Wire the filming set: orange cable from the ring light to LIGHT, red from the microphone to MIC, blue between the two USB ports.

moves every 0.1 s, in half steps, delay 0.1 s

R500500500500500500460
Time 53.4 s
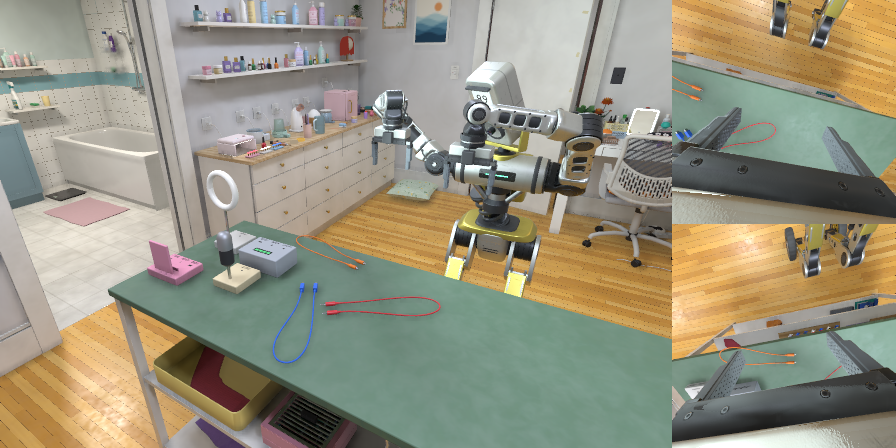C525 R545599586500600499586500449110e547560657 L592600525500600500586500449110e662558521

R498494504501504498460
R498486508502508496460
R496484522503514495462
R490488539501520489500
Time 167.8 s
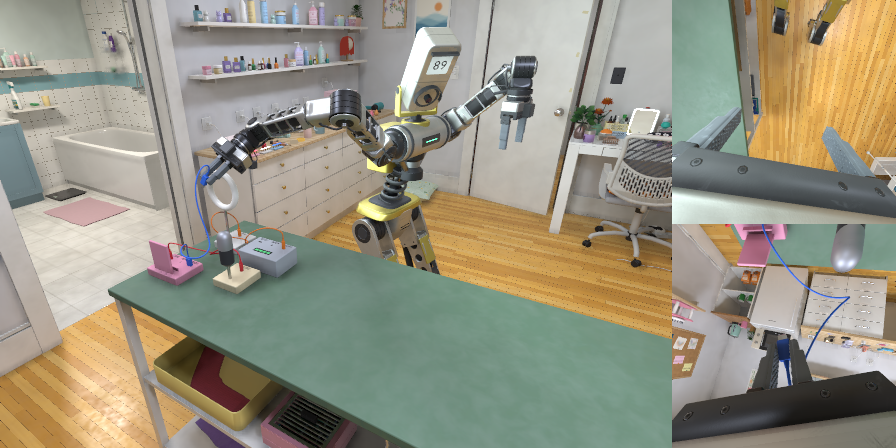C525 R407593530438557447578536448016e502541528 L631574555500600500569500573110e651533623

R547580563502500472500
R547582558501500474500
R547584554501502476500
R547586550502502477500
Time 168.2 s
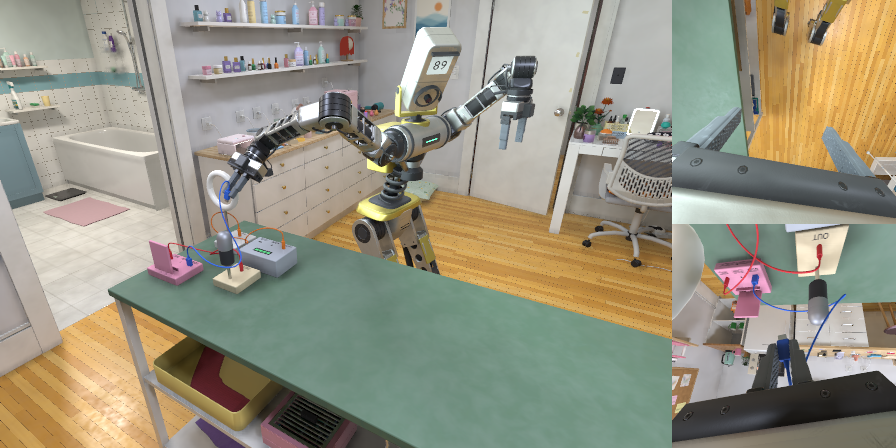C525 R418610544451569447583520449016e495545530 L631574555500600500569500573110e651533623

R544588546502502479500
R542592542501502480500e456562499
R539592539500500482500e459588489
R532584531500500487500e465600490
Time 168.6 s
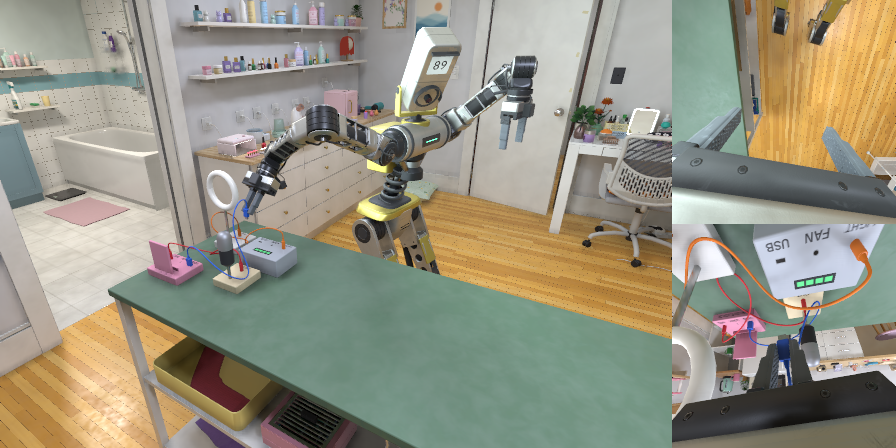C525 R427628552461575448585508447016e488553530 L631574555500600500569500573110e651533623

R524572523498500490500e475592492
R514556513495498496500e480572499
R506542505e488550503
R504522502e498526499
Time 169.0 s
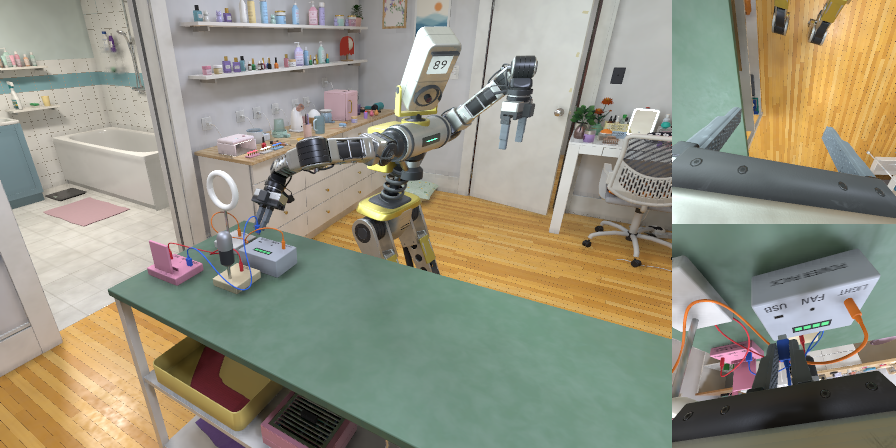C525 R432644558467577446585500448016e482572529 L631574555500600500569500573110e651533623

Re500508500
hold
hold
hold
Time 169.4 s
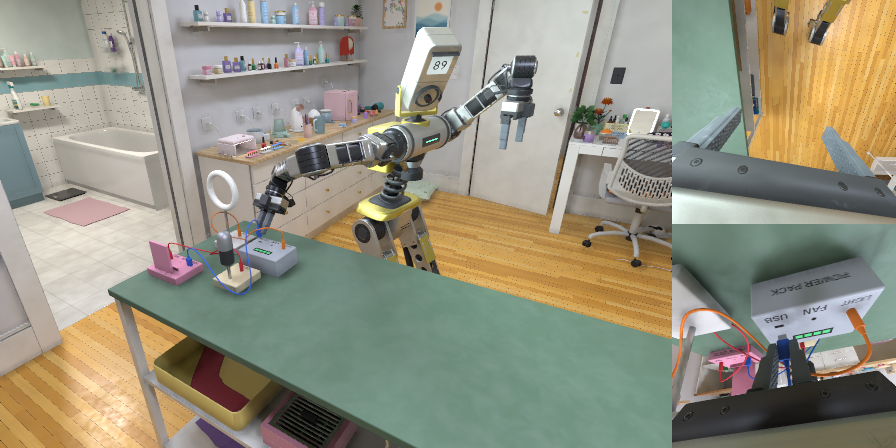C525 R433646558467577445586500448016e481576529 L631574555500600500569500573110e651533623

hold
R499508502498498499500
R500514504
R500514504
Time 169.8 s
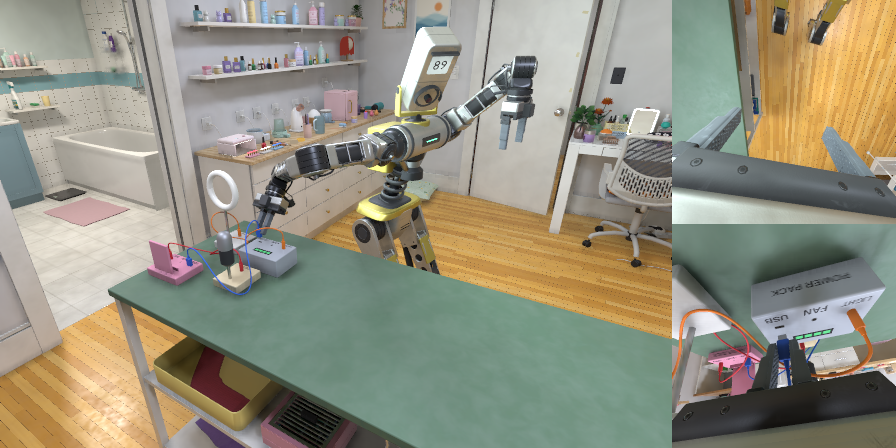C525 R433648558468577445586499449016e481578529 L631574555500600500569500573110e651533623

R499510502
hold
hold
hold
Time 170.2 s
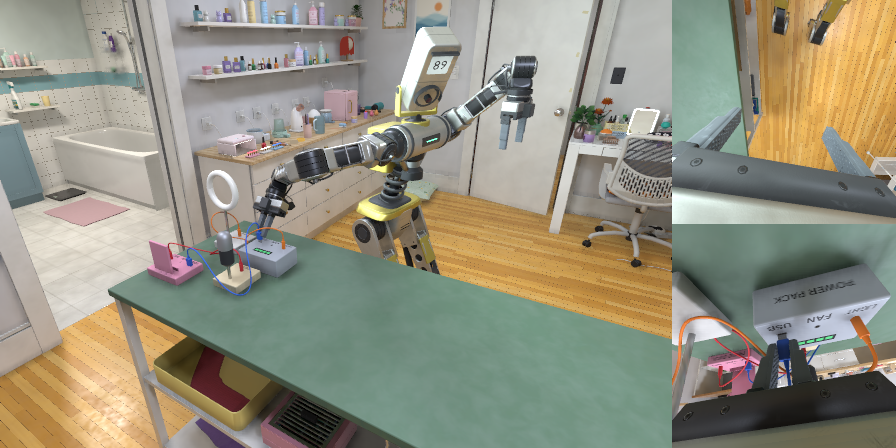C525 R433649559468577445586500449016e480579529 L631574555500600500569500573110e651533623

hold
R502502501
R502506501
R500508500
R500508500
R500510500
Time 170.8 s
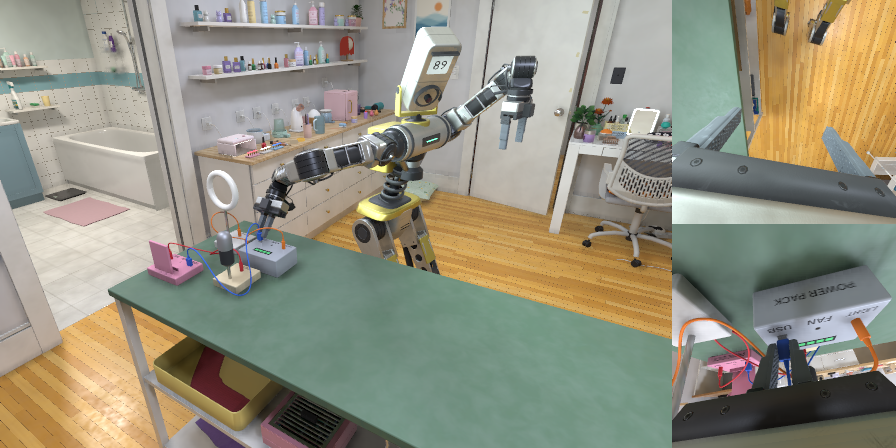C525 R433650559467576444586500449016e480580530 L631574555500600500569500573110e651533623

hold
hold
R501514498
R501522498
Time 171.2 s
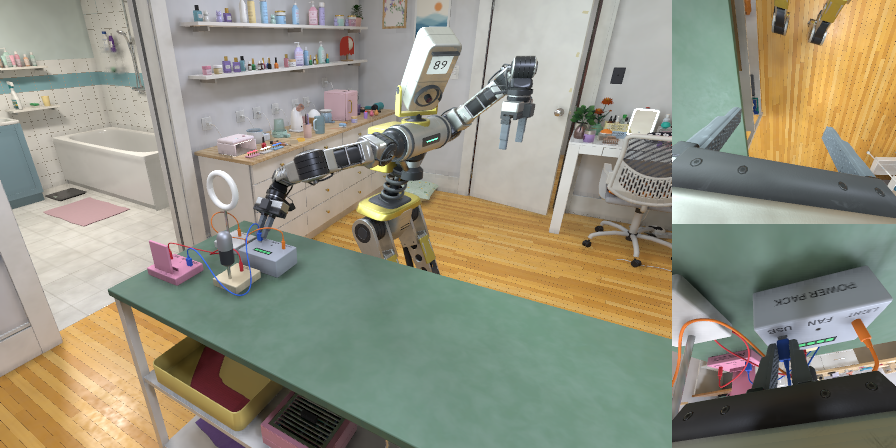C525 R433651559467576444586500449016e480580530 L631574555500600500569500573110e651533623

R501524498
R501526498
R500520500
R500522500
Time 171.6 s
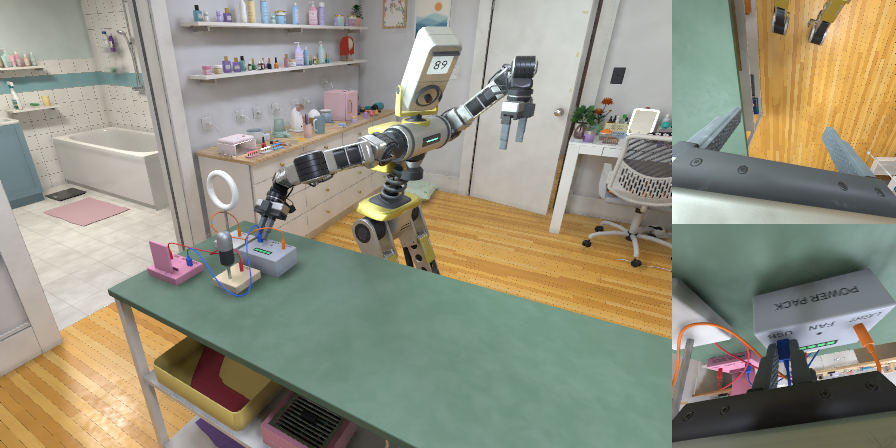C525 R433652559467576444586500449016e480581530 L631574555500600500569500573110e651533623

hold
hold
R501514498
R501506498
R501502498
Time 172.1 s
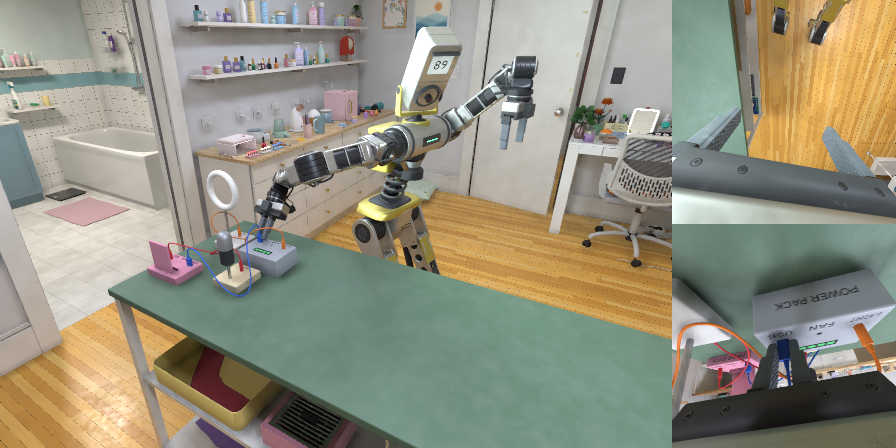C525 R433652559467576444586500449016e480581530 L631575555500600500569500573110e651533623

R501500498
hold
hold
R500500500500498500520
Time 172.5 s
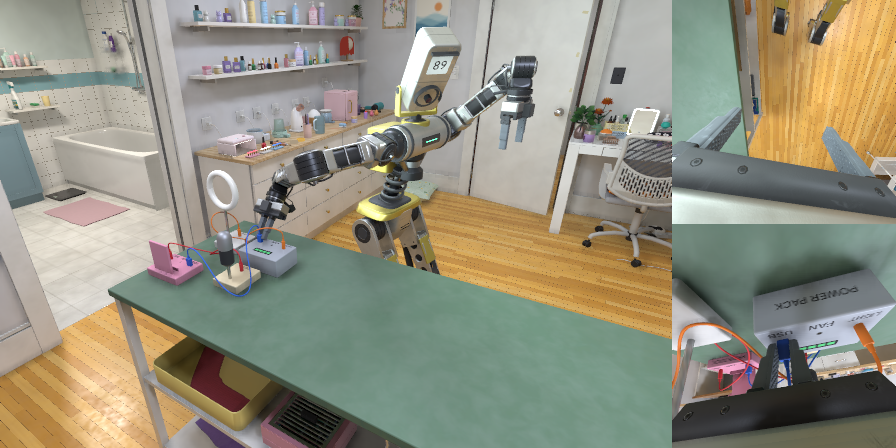C525 R433652559467577445586500449016e480580530 L631574555500600500569500573110e651533623

hold
hold
R500500500
R502492501
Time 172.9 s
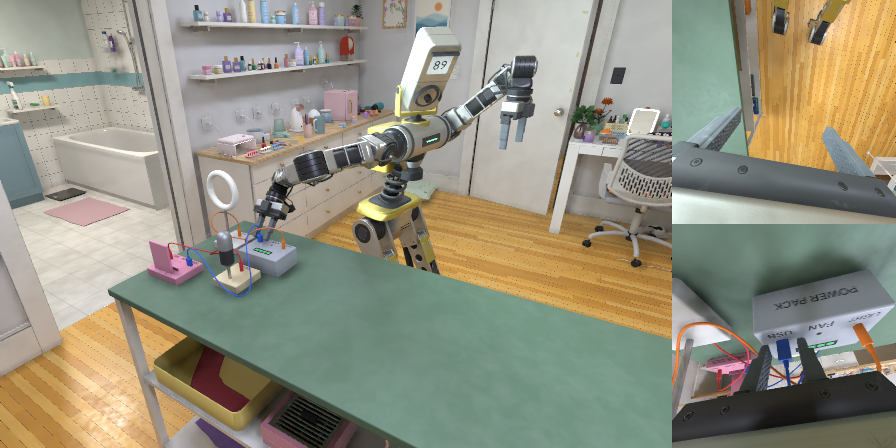C525 R433652559468577444586500450036e480581530 L631574555500600500569500573110e651533623

R505478504500502500500
R506456510502502501500
R510438516e510484489
R512422517504500502500e517484484
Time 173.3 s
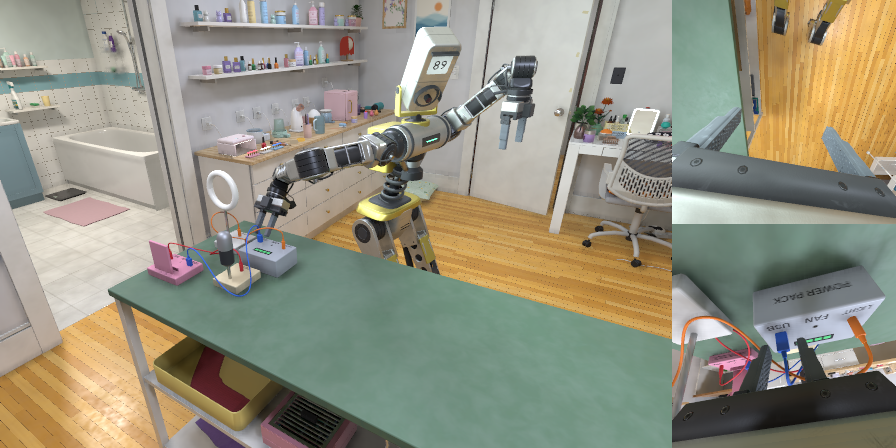C525 R434647560467577445586500449036e481578529 L631574555500600500569500573110e651533623

R513412515509502504500e522482482
R509408500510498507500
R501410480512492512500
R497434483505494507500
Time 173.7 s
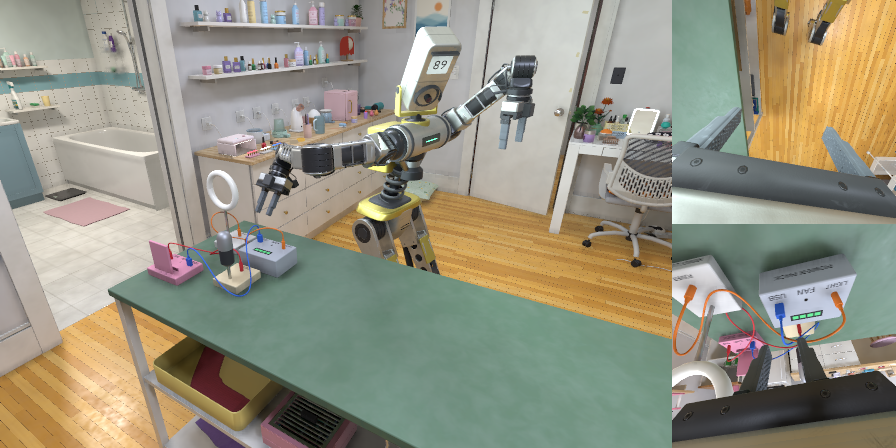C525 R436628562464579450586506449036e486573525 L631574555500600500569500573110e651533623

R498468508493498497500
R500494527486502489500
R502504528486504489500e460538532
R505504518492502494500e476522522
